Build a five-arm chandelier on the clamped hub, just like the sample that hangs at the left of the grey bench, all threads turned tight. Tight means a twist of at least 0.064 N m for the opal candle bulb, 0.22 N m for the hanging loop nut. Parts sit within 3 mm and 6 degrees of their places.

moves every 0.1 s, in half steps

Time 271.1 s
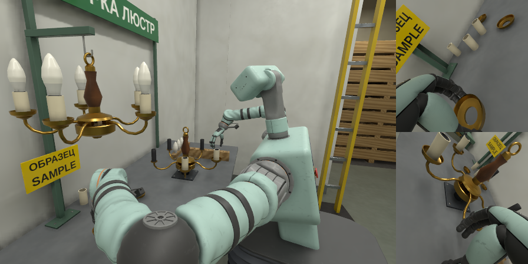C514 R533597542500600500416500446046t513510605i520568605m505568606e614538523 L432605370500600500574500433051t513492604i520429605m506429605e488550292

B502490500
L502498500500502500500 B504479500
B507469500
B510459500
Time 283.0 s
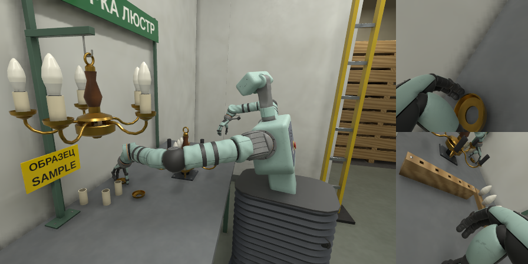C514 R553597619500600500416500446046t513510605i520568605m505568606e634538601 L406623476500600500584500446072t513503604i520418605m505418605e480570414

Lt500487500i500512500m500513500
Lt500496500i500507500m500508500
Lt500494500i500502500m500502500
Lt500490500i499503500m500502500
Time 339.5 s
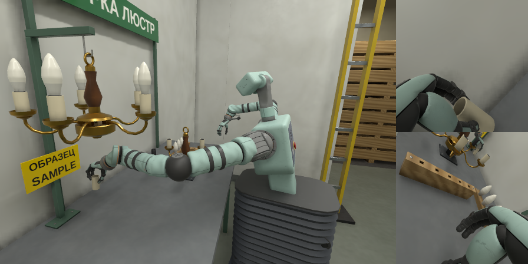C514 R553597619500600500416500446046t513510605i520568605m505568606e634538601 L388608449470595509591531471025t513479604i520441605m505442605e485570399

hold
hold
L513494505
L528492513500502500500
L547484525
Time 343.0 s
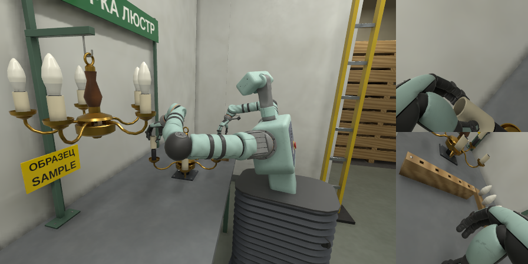C514 R553597619500600500416500446046t513510605i520568605m505568606e634538601 L446572486476596511589526463025t513479604i520441605m505442605e485552399

L502516498
L502514498
L502508498
hold
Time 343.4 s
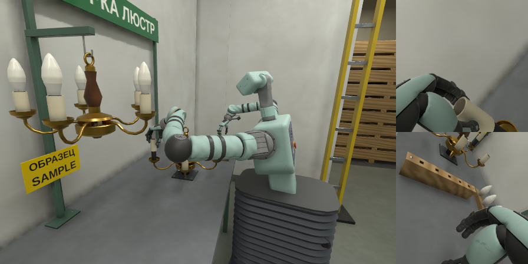C514 R553597619500600500416500446046t513510605i520568605m505568606e634538601 L446575486476596511589526463025t513479604i520441605m505442605e485554399

hold
hold
L500510498
L500526498
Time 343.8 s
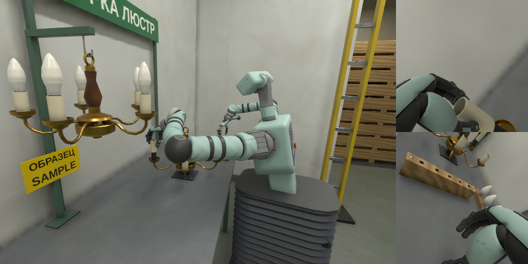C514 R553597619500600500416500446046t513510605i520568605m505568606e634538601 L446578486476596511589526463025t513479604i520441605m505442605e485554399

L502542498
L502550496
L502544496
L502530498
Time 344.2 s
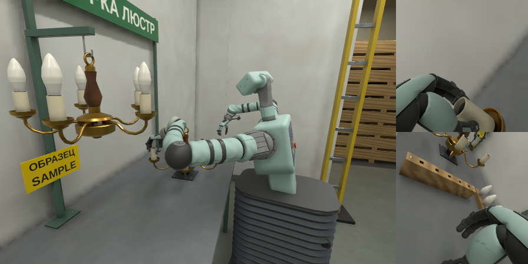C514 R553597619500600500416500446046t513510605i520568605m505568606e634538601 L446588486476596511589526463025t513479604i520441605m505442605e485559398

L502514500
hold
L502498498
hold
R500496498 Lt501493499i500504499m500503499
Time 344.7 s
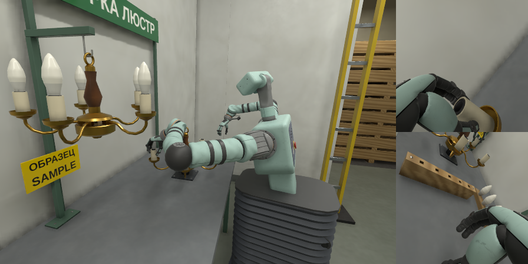C514 R553597619500600500416500446046t513510605i520568605m505568606e634538601 L446589486476596511589526463025t513479604i520441605m505442605e485560398

R488494499500502500500 Lt500498500i500501500m500501500
R472492503500504500500 Lt500501500i500499500m500499500
R445490508500506500500 Lt500501500i500498500m500498500
R421484510500510500500 L500496498t500502500i500498500m500498500
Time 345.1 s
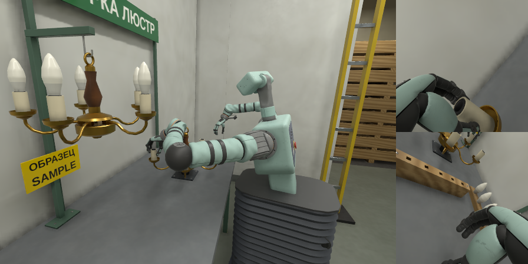C514 R543596621501600500414500449046t513510605i520568605m505568606e629541603 L446589486476596511589526463029t513481604i520439605m505440605e485560398

R403482512500514502500 L500486498t500502500i500497500m500497500
R395480513502514502500 L502472498i500498500m500498500
R395478513502514502500 L502458496t500507500i500493500m500493500
R397480513502514502500 L501450488500502498500t500507500
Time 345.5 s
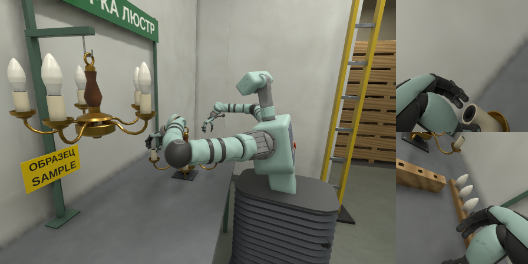C514 R521592625501600499409500458046t513510605i520568605m505568606e610547608 L445582486476596511589526463038t512485604i520435605m505435605e485558398

R409482512502512502500 L499464468500502496500m500495500
R426484508502510502500e419504492 L496486444497502494500t500503500
R450486503502508502500 L494508422495502492500m500499500
R470488501502506502500 L493526410495502490500
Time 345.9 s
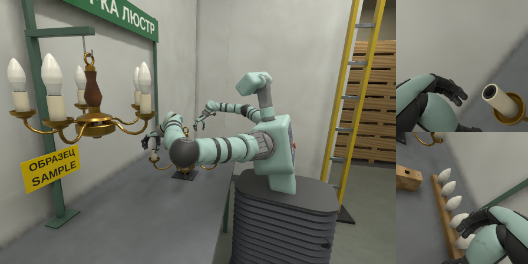C514 R506590627501600499407500464046t513510605i520568605m505568606e594549607 L444582473481598509590521461045t512489604i520432605m506432605e490554388

R488492499 L492534406497504490500
R498498498 L492540408495504490500
R502498500 L490542409495502490500
L488544409495502490500
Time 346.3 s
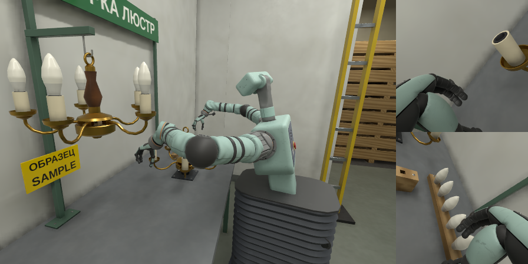C514 R505589627500600500406500465046t513510605i520568605m505568606e592549606 L442591452488599507590513458045t512490604i520432605m506432605e503547375

L490542409495504490500
L490540409495504490500
L490536409495502490500
L489532411495502490500
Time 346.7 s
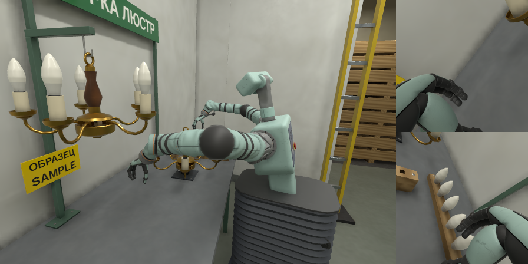C514 R505589627500600500406500465046t513510605i520568605m505568606e592549606 L440601432496600503589505455045t512490604i520432605m506432605e512539369

L490526423495502492500
L494520438495502494500
L498512458496502496500
L499504474
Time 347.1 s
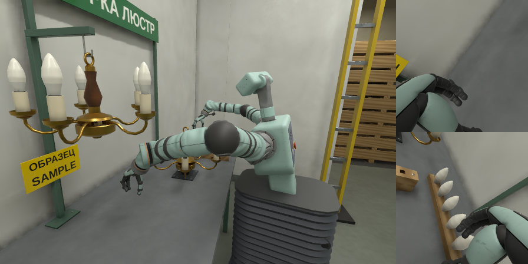C514 R505590627500600500406500465046t513510605i520568605m505568606e592549606 L438605420499600501589501454045t512490604i520432605m506432605e515536368

L501502488
L502498496
hold
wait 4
L504498502500500498500
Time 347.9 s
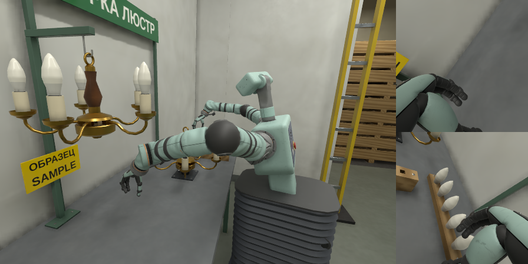C514 R505590627500600500406500465046t513510605i520568605m505568606e592549606 L438605419499600500589501454045t512490604i520432605m506432605e516536368

hold
hold
hold
B500504504
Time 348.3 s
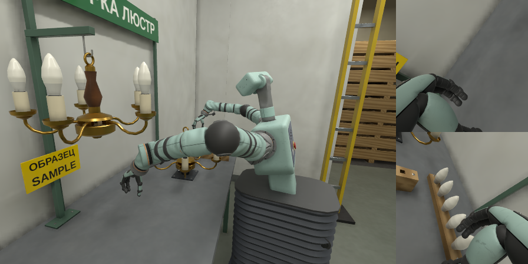C514 R505590627500600500406500465046t513510605i520568605m505568606e592549606 L438605419500600500589500454045t512490604i520432605m506432605e516536368

B499516515
B498531529
B498543540
B497550547
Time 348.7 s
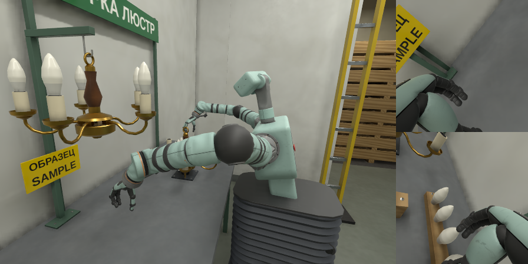C514 R484590603500600500410500456046t513510605i520568605m505568606e576549594 L438605390500600500593500463045t512490604i520432605m506432605e519536350

B497550547
B497543540
B498530528
B499514513
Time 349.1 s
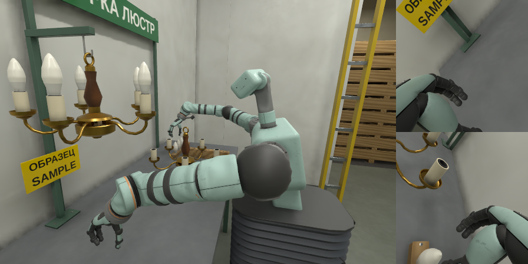C514 R464589573500600501416501446046t513510605i520568605m505568606e555549573 L441606356500600501596500473045t512490604i520432605m506432605e527536324

hold
hold
hold
hold
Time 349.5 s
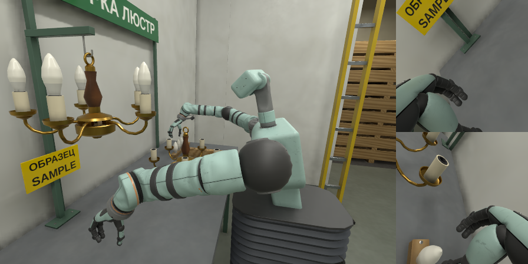C514 R464590575500600500416500446046t513510605i520568605m505568606e553549572 L441605358500600500596500473045t512490604i520432605m506432605e527536323

hold
hold
hold
hold
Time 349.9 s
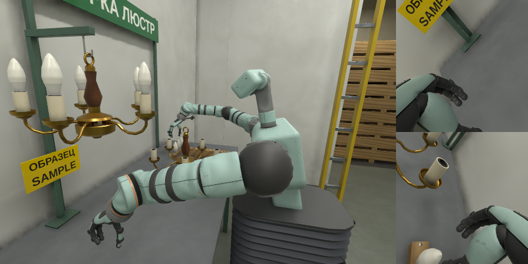C514 R464589574500600500416500446046t513510605i520568605m505568606e554549572 L441605358500600500596500473045t512490604i520432605m506432605e527536323

hold
R502510502
R504526502
R504544502
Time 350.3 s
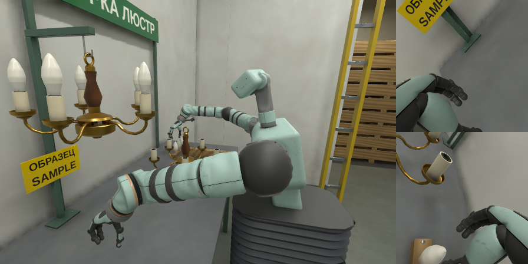C514 R465594574500600500415500447046t513510605i520568605m505568606e554550572 L441606358500600500596500473045t512490604i520432605m506432605e527536323

R502556502
R502562500
R502560500
R502548500
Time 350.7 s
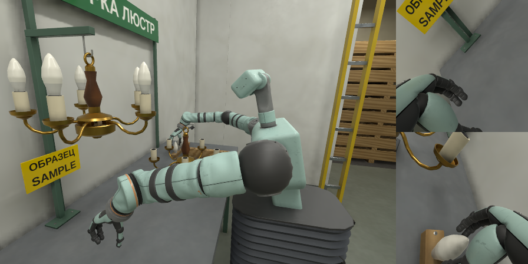C514 R464608575500600500416500446046t513510605i520568605m505568606e554556572 L441605358500600500596500473045t512490604i520432605m506432605e527536323

R502534500
R504516498
R502502498
hold
Rt500503500i500497500m500497500
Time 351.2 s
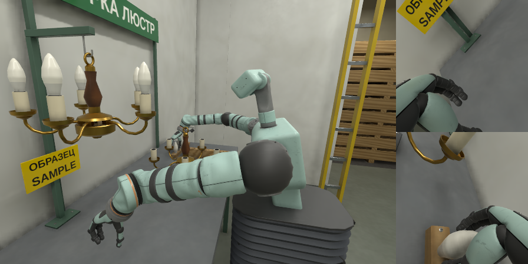C514 R464611575500600500416500446046t513510605i520568605m505568606e553559572 L441605358500600500596500473045t512490604i520432605m506432605e527536323

Rt500509500i500492500m500494500
Rt500510500
Rt500505500m500494500
Rt500504500i500496500m500494500
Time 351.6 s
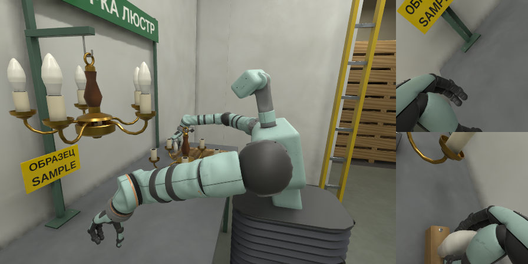C514 R464611575500600500416500446032t513517605i520562605m505562606e553559572 L441605358500600500596500473045t512490604i520432605m506432605e527536323

Rt501505499m500497499
Rt501512497i499494499m500496498
Rt501517495i499493498m500494497
Ri499492498
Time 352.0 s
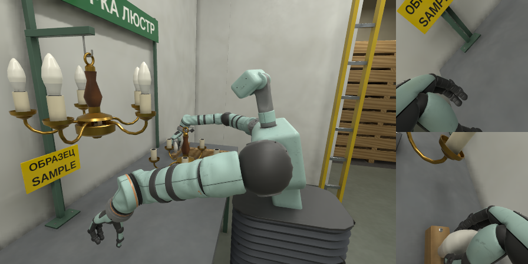C514 R464611575500600500416500446028t513519604i520561605m505560605e553559572 L441605358500600500596500473045t512490604i520432605m506432605e527536323

R504492500t501517496i499490498m500491498
R504484500i499489498
R502476500
R502470500t502518495m499491497
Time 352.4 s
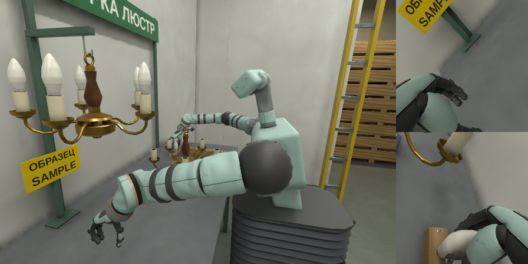C514 R464609575500600500415500447028t512519604i520560605m506560605e554558572 L441605358500600500596500473045t512490604i520432605m506432605e527536323

R502470500t502517496i499491498
R502476500t502516496m500493498
R502484500t502515496i499492498m500494498
Rt502514497e494494497
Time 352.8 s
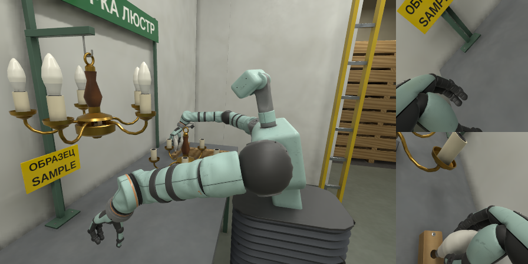C514 R464604575500600500416500446028t513519604i521560605m505559605e554556572 L441605358500600500596500473045t512490604i520432605m506432605e527536323

Ri499493498
R504498500t501513497
R502496498t501514497
R495494488500498500500
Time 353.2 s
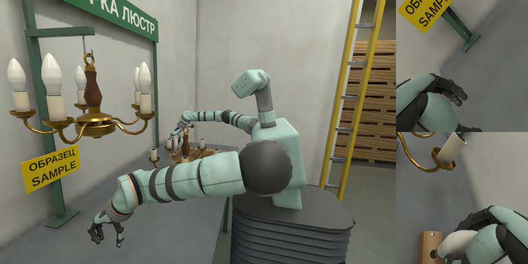C514 R464604575500600500415500447028t513519604i521560605m505559605e554555572 L441605358500600500596500473045t512490604i520432605m506432605e527536323

R488488477500496500500t501516496i498491498m500493498
R474478461500492500500
R462468442500488500500
R454458428500486500500t502517496
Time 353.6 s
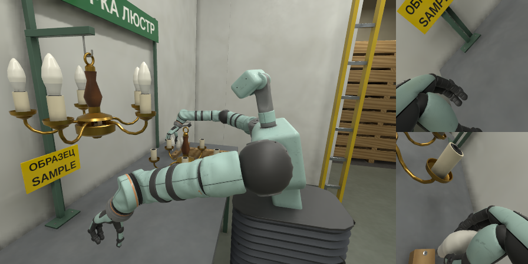C514 R458600566500600500419500441028t513519604i520560605m505559605e548554569 L441605358500600500596500473045t512490604i520432605m506432605e527536323

R453450420498486502500
R457444420498486502500e448478461
R463442419500484500500
R467440419500484502500
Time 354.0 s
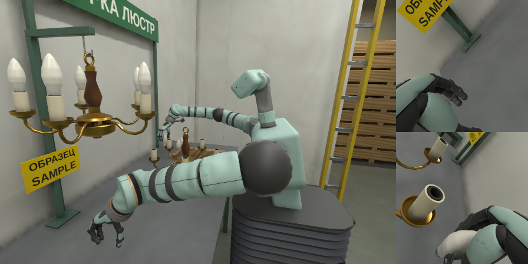C514 R448589549500600500426500432028t513519604i520560605m505559605e537550561 L441605358500600500596500473045t512490604i520432605m506432605e527536323

R473438416498486502500
R479438416498486500500
R483440415500484500500
R491442410500484502500
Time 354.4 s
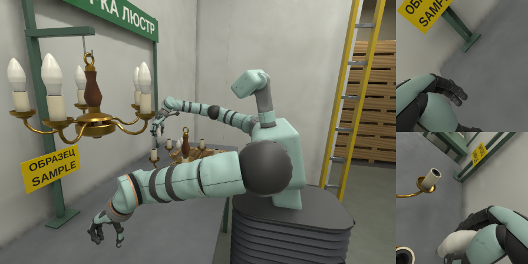C514 R443576530500600499435499424028t513519604i520560605m505559605e528545552 L441606358500600500596500473045t512490604i520432605m506432605e527536323

R496446408498486502500
R502452405498486500500
R506462405498484500500t501516496
R512476402498484500500
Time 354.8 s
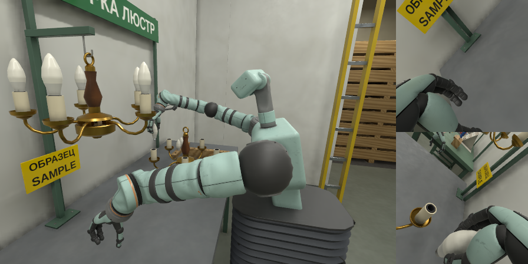C514 R442566509499600499444499417028t513519604i520560605m505559605e523540544 L441606358500600500596500473045t512490604i520432605m506432605e527536323

R516488404498486500500
R515498416498488500500
R515508434500490500500
R514510456500492500500
